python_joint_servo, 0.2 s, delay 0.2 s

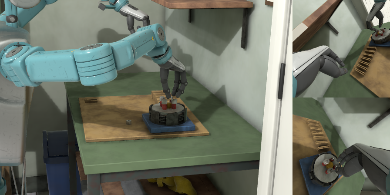R joints 135 70 -108 111 84 -62 30, 572 -315 122, 0 0 -100, 97 24 0, 16, tips 13 31 124, 24 62 125, 7 63 125. L joints 145 26 -111 89 -72 43 -159, 623 25 235, 13 -12 -98, -73 66 -17, 1, tips 16 -35 124, 16 -59 125, 7 -43 74. Torso joints 141. Base. Camera -154 -1614 561, 42 86 -29, 90 -44 1
right.servo_j([2.363, 1.214, -1.889, 1.939, 1.468, -1.075, 0.531])
right.gripper.move(0.016)
right.move_thumb(0.013, 0.031, 0.124)
right.move_index(0.024, 0.062, 0.125)
right.move_middle(0.007, 0.063, 0.125)
left.servo_j([2.526, 0.447, -1.937, 1.550, -1.259, 0.757, -2.768])
left.gripper.move(0.001)
left.move_thumb(0.016, -0.035, 0.124)
left.move_index(0.016, -0.059, 0.125)
left.move_middle(0.007, -0.043, 0.074)
torso.move(0.141)
base.move(0.000, 0.000, 0.000)

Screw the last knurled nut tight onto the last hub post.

right.servo_j([2.355, 1.270, -1.830, 1.961, 1.672, -1.073, 0.184])
right.gripper.move(0.017)
right.move_thumb(0.015, 0.030, 0.125)
left.move_thumb(0.016, -0.034, 0.124)
